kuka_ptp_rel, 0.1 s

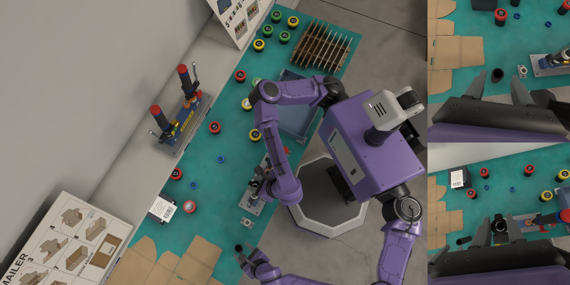R joints 118 12 83 96 33 145 72, 473 -44 294, 35 -46 -81, -79 -61 0, 34. L joints 99 49 71 88 109 53 -57, 610 147 132, 25 -59 -77, -92 -39 0, 54. Torso joints 717. Base. Camera 605 214 1556, -4 -35 -94, -92 39 -10

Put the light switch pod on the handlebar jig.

R: PTP_REL {A1 -0.47, A2 0.16, A3 -0.02, A4 0.35, A5 -0.36, A6 -0.28, A7 0.54}
R: GRIP(24.2)
